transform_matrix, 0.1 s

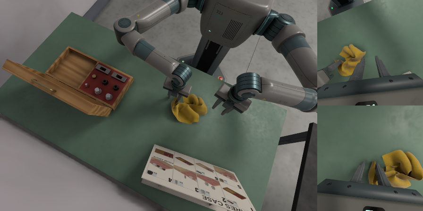R 566 -77 18, 0 0 -100, -7 100 0, 40. L 568 148 140, 0 0 -100, 18 98 0, 40. Base. Camera 940 -21 900, -32 -12 -94, -46 89 4
right matrix: -0.997 -0.072 -0.005 0.566 -0.072 0.997 0.000 -0.077 0.005 0.000 -1.000 0.018; gripper: 0.040
left matrix: -0.984 0.175 -0.002 0.568 0.175 0.984 -0.001 0.148 0.001 -0.001 -1.000 0.140; gripper: 0.040
base: 0.000 0.000 0.000

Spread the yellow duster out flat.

right matrix: -0.997 -0.071 -0.005 0.566 -0.071 0.997 0.000 -0.077 0.005 0.000 -1.000 0.018; gripper: 0.000
left matrix: -0.984 0.176 -0.001 0.568 0.176 0.984 -0.001 0.147 0.001 -0.001 -1.000 0.140
